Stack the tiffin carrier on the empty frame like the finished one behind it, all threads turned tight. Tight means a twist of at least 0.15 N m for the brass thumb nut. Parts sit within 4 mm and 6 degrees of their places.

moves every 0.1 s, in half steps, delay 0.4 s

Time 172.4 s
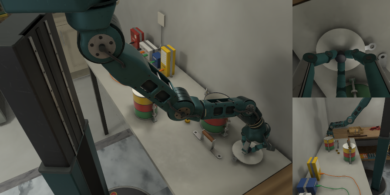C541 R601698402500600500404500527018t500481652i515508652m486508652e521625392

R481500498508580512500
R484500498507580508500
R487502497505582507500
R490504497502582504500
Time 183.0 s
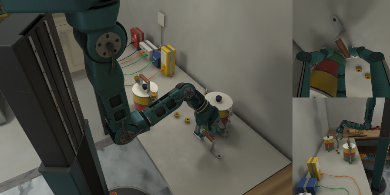C541 R559684415524596514414514549043t500470652i526515653m474515653e474643383

R512544504t500509500i491495500m509495500
R513548506t500511500i489494500m511494500
R511538506t500502500i497498499m503498499
R505522504t500508497i489494495m511494495
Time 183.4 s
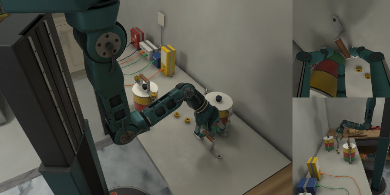C541 R559684415524596514414514549042t500470652i526515653m474515653e474643383

Rt500504501i499499500m503498500
Rt500506498i490494496m508495497
Rt500511495i482489491m516491492
Rt500516490i474485484m522487485
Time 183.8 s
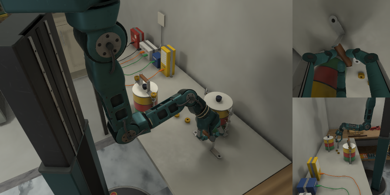C541 R562693416524596514414514549024t500479652i518511653m483510653e475643383

Rt500515492
R500494500m518490488
R494472498t500509495
R488442496
